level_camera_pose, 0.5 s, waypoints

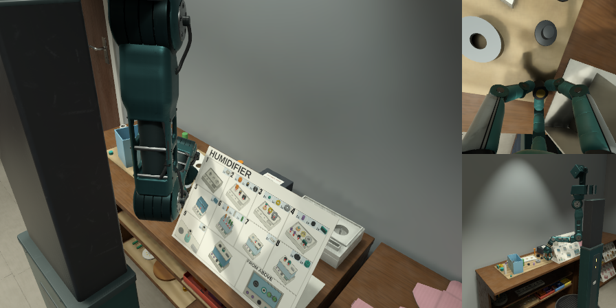R -99 712 852, 21 98 1, 55 -11 -83, 21, tips 0 -17 152, 17 10 152, -17 10 151. Base. Camera 752, 3 52 85, 100 -5 0
R475678463521598501555489417021t500500500i500500500m500500500 B500500500

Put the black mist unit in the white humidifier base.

R480656473511599494537490407007t500514493i482490490m518489490
